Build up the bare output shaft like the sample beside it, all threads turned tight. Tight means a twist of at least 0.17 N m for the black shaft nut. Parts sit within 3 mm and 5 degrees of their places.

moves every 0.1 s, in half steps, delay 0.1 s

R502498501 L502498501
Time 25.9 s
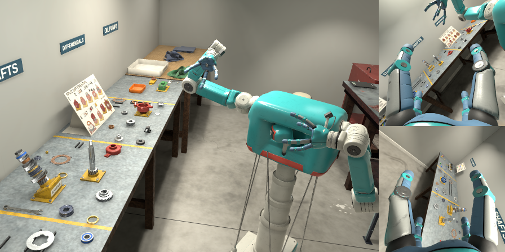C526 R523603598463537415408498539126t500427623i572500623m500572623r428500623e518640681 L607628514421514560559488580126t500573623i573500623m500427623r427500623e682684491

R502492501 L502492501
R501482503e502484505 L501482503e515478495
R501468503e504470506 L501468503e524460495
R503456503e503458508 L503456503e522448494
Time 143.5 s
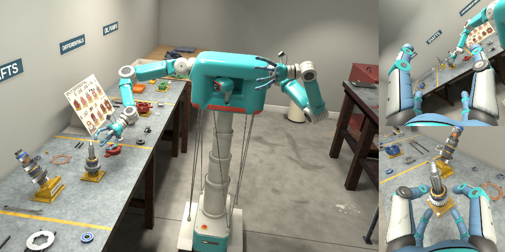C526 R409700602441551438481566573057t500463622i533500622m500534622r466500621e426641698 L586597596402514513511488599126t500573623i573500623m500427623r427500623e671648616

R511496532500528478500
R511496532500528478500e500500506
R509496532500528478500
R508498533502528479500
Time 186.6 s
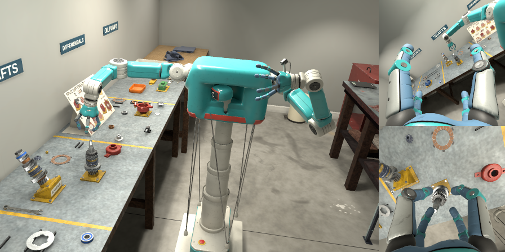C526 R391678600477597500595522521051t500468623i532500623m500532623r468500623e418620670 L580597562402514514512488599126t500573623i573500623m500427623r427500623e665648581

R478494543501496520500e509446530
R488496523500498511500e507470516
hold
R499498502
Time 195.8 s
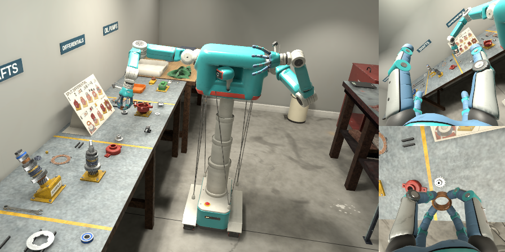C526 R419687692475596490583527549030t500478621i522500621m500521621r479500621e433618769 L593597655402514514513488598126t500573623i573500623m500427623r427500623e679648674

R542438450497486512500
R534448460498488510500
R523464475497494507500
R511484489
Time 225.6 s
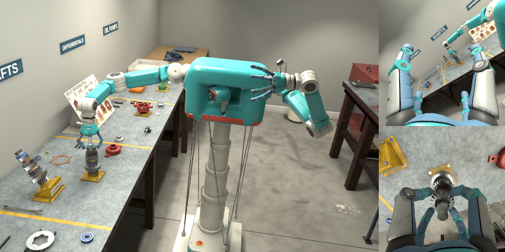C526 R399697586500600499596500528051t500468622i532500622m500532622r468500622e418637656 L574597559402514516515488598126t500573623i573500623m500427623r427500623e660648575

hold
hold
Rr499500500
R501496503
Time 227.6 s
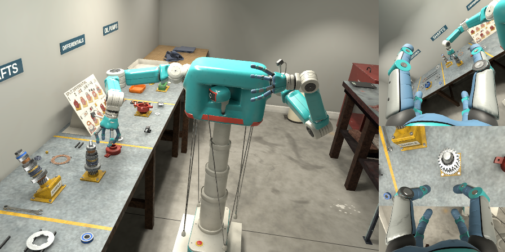C526 R421686579478597488581525553061t500463623i537500623m500537623r463500623e417633657 L574597559402514516515488598126t500573623i573500623m500427623r427500623e660648575

R561552482497470512500
R561552484497472512500
R551544486498476510500
R539534490499480508500
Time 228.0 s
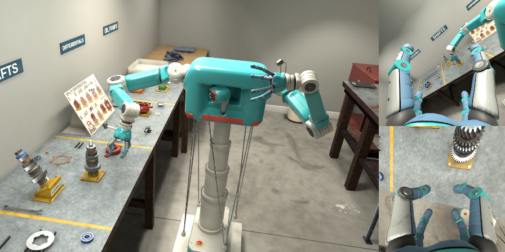C526 R432696575473595482567532567061t500463623i537500623m500537623r463500623e420642651 L574597559402514516515488598126t500573623i573500623m500427623r427500623e660648575

R522518494498488504500
hold
R499498502500500500500
hold
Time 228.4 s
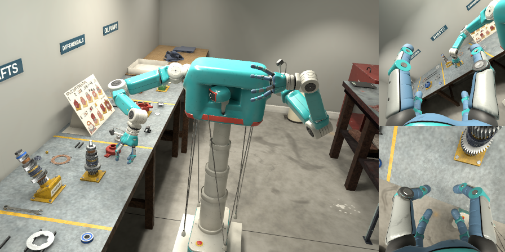C526 R440703573471593477556536575061t500463623i537500623m500537623r463500623e421646649 L574597559402514516515488598126t500573623i573500623m500427623r427500623e660648575

hold
hold
B503500500
B510500500
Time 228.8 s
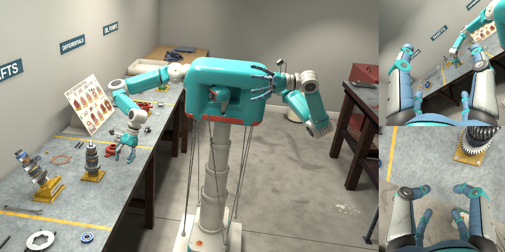C526 R439703573471593477556536575061t500463623i537500623m500537623r463500623e421646649 L574597559402514516515488598126t500573623i573500623m500427623r427500623e660648575

R500498500 B520500500
B531500498
B541500495
B549499495
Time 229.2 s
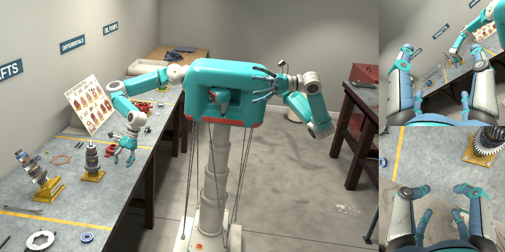C526 R440702565471593477555536575061t500463623i537500623m500537623r463500623e420645639 L574597553402514515513488598126t500573623i573500623m500427623r427500623e660648568

B556499496
B561499497
B565499499
B566499500
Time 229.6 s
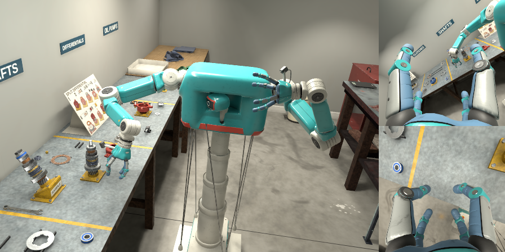C526 R435703539471593477555536575061t500463623i537500623m500537623r463500623e416645615 L570597527402514515513488598126t500573623i573500623m500427623r427500623e656648545

B564499501
B562499501
B557499502
B550499502
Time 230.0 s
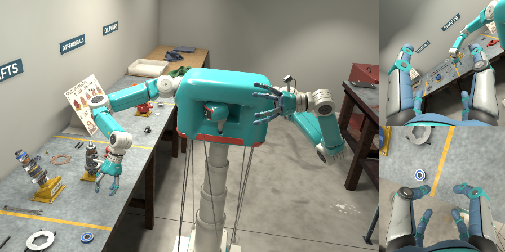C526 R431703511471593477555536576061t500463623i537500623m500537623r463500623e412645587 L566597498402514514513488598126t500573623i573500623m500427623r427500623e652648517

B542499503
B533499503
B522499502
B511499502
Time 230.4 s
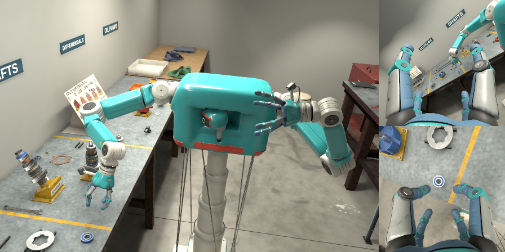C526 R428703491471593477555536576061t500463623i537500623m500537623r463500623e409645568 L563597479402514514513488598126t500573623i573500623m500427623r427500623e649648499

hold
hold
hold
hold
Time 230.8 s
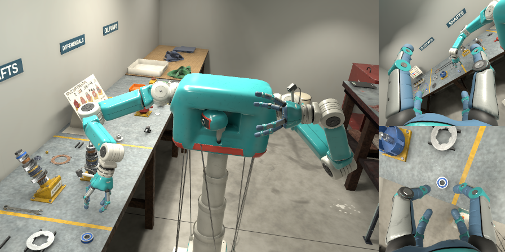C526 R428703489471593477555536576061t500463623i537500623m500537623r463500623e408645565 L563597478402514514513488599126t500573623i573500623m500427623r427500623e648648496

R503522499 B500500500
R505546498500498500500
R509564495500496500500
R507570492500496500500
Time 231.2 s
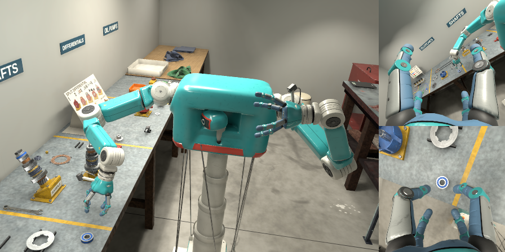C526 R429708488472593477554536576061t500463623i537500623m500537623r463500623e409648564 L563597477402514514512488599126t500573623i573500623m500427623r427500623e648648496

R509564495500496500500
R506548496
R503524499
R502506501
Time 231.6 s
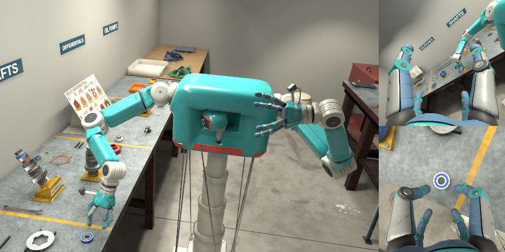C526 R430721487472593476552535578061t500463623i537500623m500537623r463500623e413655563 L563597477402514514512488599126t500573623i573500623m500427623r427500623e648648496

hold
hold
R489502495507498492500
R478506491516498483500
